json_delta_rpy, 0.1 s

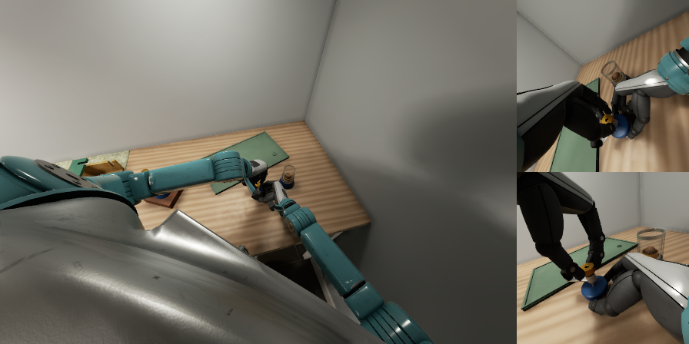R 388 204 16, -14 80 -58, 98 18 0, 21, tips 14 21 124, 15 69 125, 6 45 63. L 386 209 79, 0 1 -100, -100 7 0, 16, tips 15 -29 124, 24 -59 125, 7 -61 125. Base. Head 30 54. Camera 98 37 606, 51 30 -81, 51 -86 0

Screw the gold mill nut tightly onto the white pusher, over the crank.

{"right": {"grip": 0.06}, "left": {"position": {"x": -0.3, "y": -0.4, "z": 0.0}, "rotation": {"roll": -0.1, "pitch": 0.0, "yaw": -9.6}, "grip": 0.00, "index": {"index_x": 0.1, "index_y": 1.0, "index_z": -0.2}}}
